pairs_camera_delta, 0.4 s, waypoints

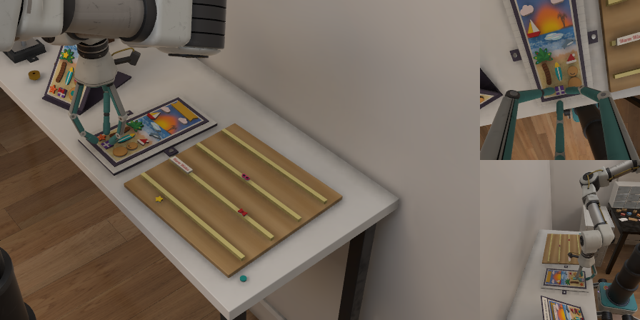R -286 -50 1428, -2 78 63, -5 63 -78, 26, tips 0 -19 199, 17 10 199, -17 9 199. Base. Camera 925, 0 -76 -65

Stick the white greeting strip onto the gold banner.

position x=+3 y=-16 z=-11 rotation rx=+1.7 ry=+0.5 rz=-0.5 grip=+1 index index_x=+0 index_y=+0 index_z=+0 middle middle_x=+0 middle_y=+0 middle_z=+0
